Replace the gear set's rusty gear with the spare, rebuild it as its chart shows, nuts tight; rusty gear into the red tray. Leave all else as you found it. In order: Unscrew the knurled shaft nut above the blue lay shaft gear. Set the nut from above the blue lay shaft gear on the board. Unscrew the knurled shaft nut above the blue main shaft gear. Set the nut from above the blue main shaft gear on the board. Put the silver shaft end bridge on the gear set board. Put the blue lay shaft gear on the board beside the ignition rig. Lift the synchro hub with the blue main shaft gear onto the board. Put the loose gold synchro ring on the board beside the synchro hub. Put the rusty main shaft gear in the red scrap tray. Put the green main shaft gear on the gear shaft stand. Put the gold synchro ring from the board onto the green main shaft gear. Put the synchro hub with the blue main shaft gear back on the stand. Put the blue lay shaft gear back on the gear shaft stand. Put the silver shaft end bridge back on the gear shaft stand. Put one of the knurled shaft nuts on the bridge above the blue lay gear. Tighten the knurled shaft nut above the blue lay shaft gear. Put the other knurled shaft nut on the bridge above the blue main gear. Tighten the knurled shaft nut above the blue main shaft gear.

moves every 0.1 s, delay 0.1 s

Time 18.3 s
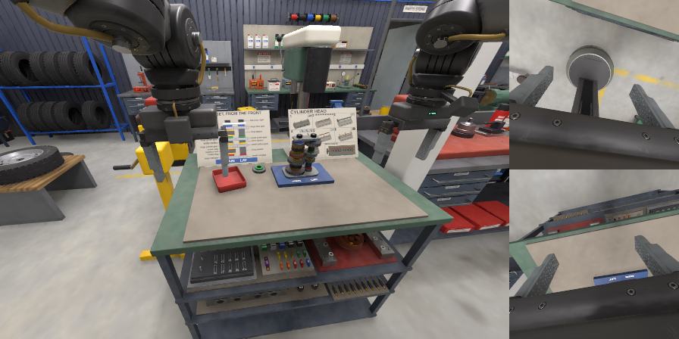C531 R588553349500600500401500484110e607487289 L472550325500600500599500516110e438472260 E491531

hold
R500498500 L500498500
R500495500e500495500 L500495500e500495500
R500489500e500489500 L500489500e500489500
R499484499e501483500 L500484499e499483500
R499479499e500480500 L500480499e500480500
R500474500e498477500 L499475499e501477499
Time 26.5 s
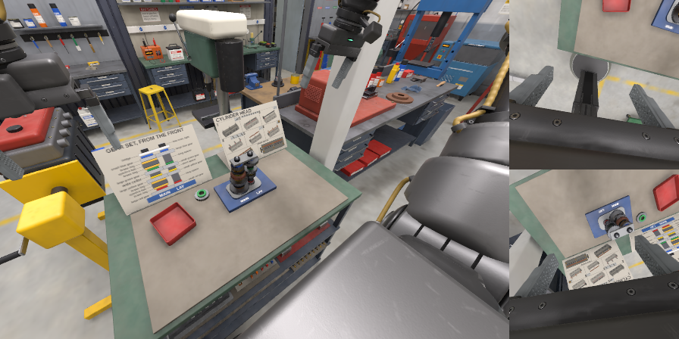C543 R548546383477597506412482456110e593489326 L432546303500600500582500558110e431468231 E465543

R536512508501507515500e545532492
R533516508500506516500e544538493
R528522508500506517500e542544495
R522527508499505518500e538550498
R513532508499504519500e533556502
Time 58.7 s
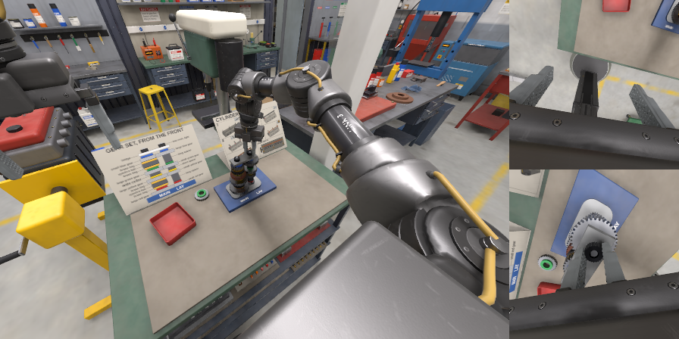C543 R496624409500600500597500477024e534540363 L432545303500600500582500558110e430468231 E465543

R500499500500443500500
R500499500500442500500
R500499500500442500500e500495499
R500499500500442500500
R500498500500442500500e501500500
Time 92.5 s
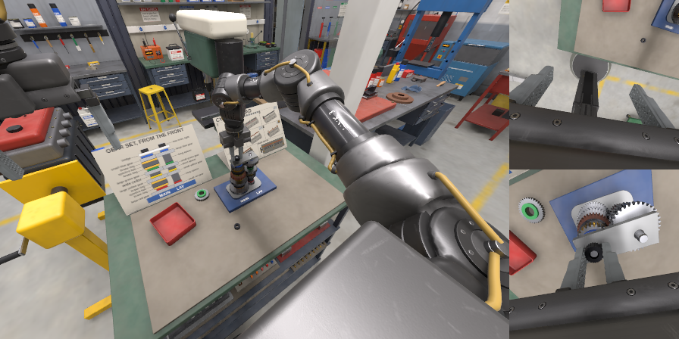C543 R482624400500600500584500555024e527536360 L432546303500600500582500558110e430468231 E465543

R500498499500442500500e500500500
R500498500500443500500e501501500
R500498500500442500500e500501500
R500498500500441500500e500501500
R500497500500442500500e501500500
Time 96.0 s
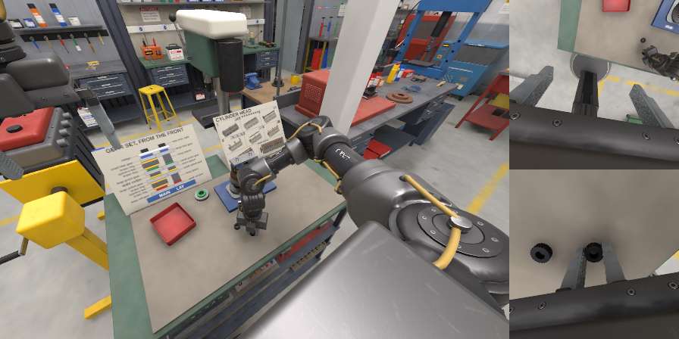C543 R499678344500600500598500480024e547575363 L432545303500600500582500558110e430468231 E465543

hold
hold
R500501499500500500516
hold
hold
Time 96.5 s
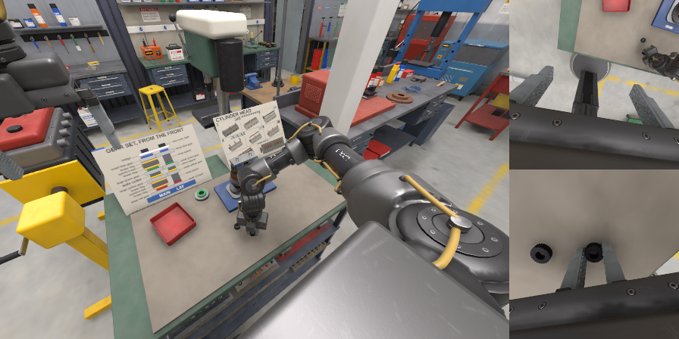C543 R499678344500600500598500480028e547575363 L432545303500600500582500558110e430468231 E465543

R500500500
R500494500500499500500
R500484500500497500500
R500468501500490500500
R500451502500479500500
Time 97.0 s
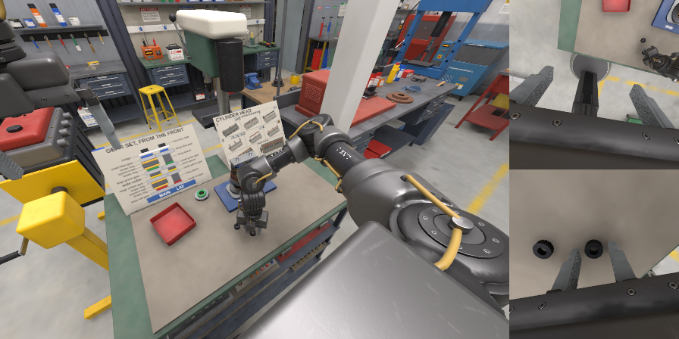C543 R499674344500600500599500484040e547573363 L432545303500600500582500558110e430468231 E465543

R502441509500467500500
R505438522500458500500e517449504
R509441534500452499520e522451501
R511444542500448499500e524454498
R511444546499445499500e524458496
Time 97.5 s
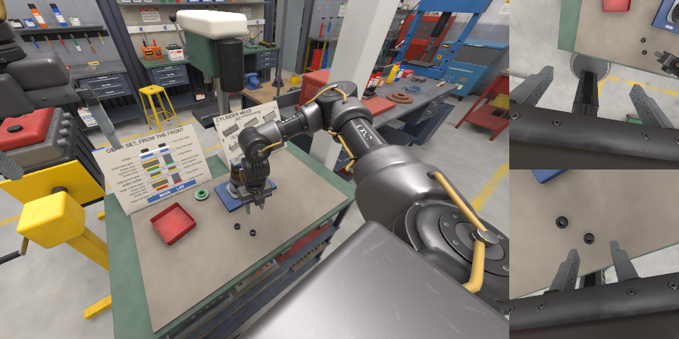C543 R502645354500600501588500548052e554552366 L432545303500600500582500558110e430468231 E465543

R511445546499443500500e517453492
R507449547500443500500e507455491
R498456549501443500500e494465493
R486466553500444500500e475476496
R474480558500447499500e456487498
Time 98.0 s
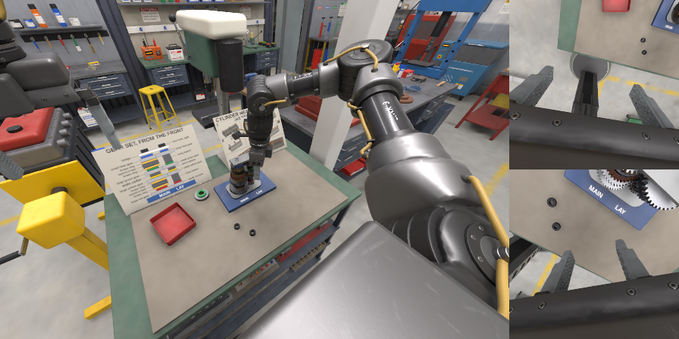C543 R504620378499600500508500600060e560531362 L432545303500600500582500558110e430468231 E465543

R467491557501455500500
R467499550501464500500
R474509539501474500500
R485523522501486500500
R493532510
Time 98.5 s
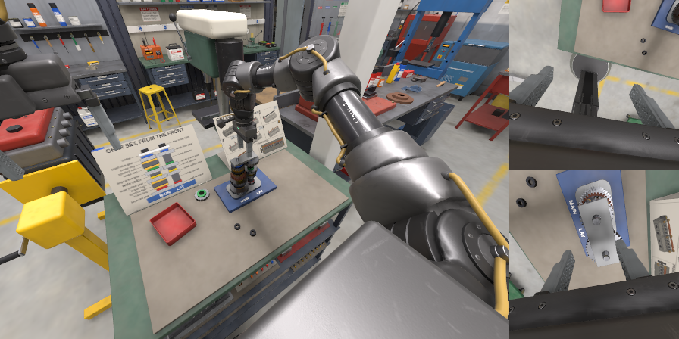C543 R490618403500600499446501584060e536529360 L432546303500600500582500558110e431468231 E465543

R499531503501499500500
R500524501
R500512500
hold
hold
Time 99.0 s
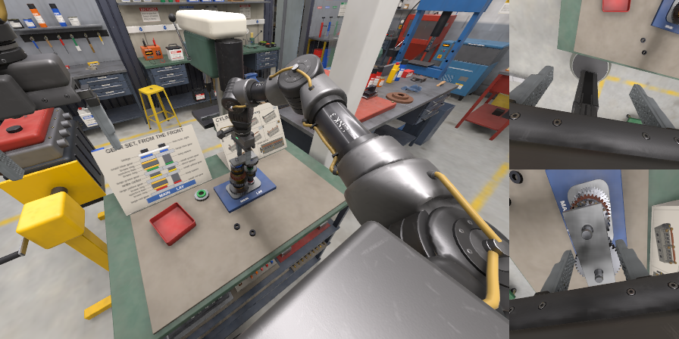C543 R489629404500600500444500583060e530538361 L432546303500600500582500558110e430468231 E465543

hold
hold
hold
R500501500500500500460
R500501500500500500460
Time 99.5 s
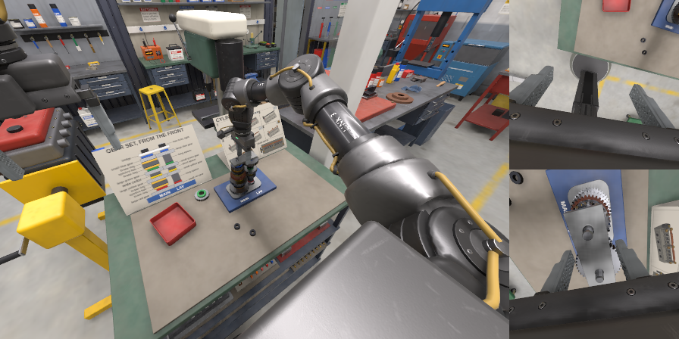C543 R489629404500600500444500583060e530538362 L432546303500600500582500558110e430468231 E465543

R500500500500500500460
R500499500500500500490
R500495500500500500490
R500486499500500500490
R500476499
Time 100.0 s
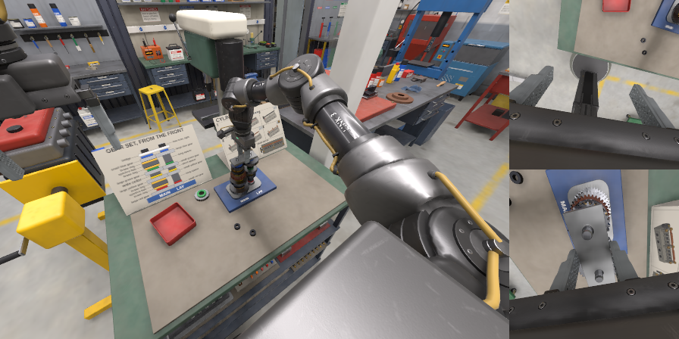C543 R489628404500600500444500583043e530538361 L432546303500600500582500558110e430468231 E465543

R500469499
R502468496
R506474490e514485499
R513485480
R522496468
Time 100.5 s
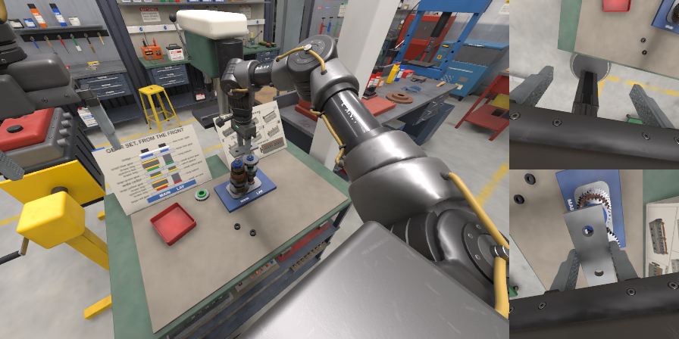C543 R491615402500600500444500583043e534529361 L432546303500600500582500558110e430468231 E465543

R530505457
R534510450
R535518447
R532529451
R528541455e530519501
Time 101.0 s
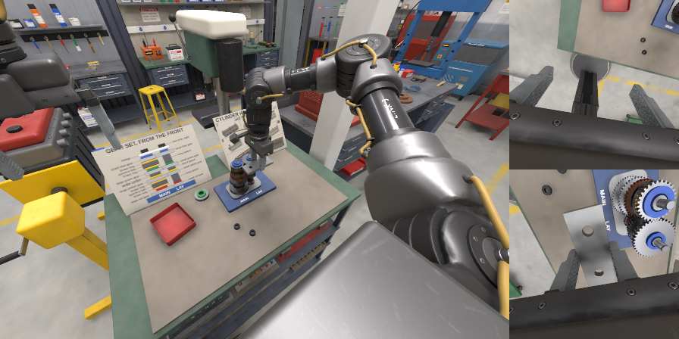C543 R506620379499600501444499583043e558528362 L432545303500600500582500558110e430468231 E465543

R524549461e520524502
R523553465e515532503
R522553468e515542503
R523554467e515544502
R522553467
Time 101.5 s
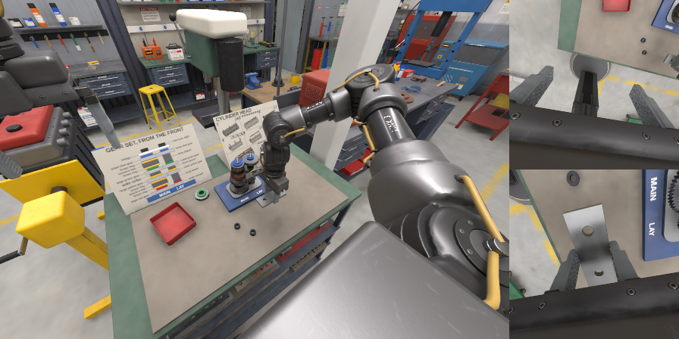C543 R518645360500600500444500583043e570542363 L432545303500600500582500558110e431467231 E465543

R519553471
R514556478
R507549488e500539497
R503538495e500531497
R501525499e499521497
